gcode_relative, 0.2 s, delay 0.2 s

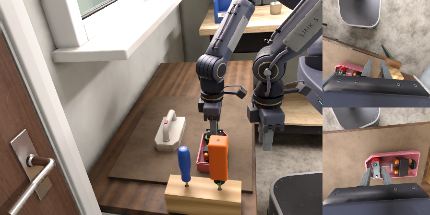R 512 60 72, 0 0 -100, 25 97 0, 31. L 402 220 134, 0 0 -100, 0 100 0, 25. Camera 611 809 625, 7 -86 -51, -99 0 -14

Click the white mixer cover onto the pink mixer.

T1 G91 G1 X2.9 Y-1.7 Z20.2 A0.3 B-0.2 C-1.0 S53.7
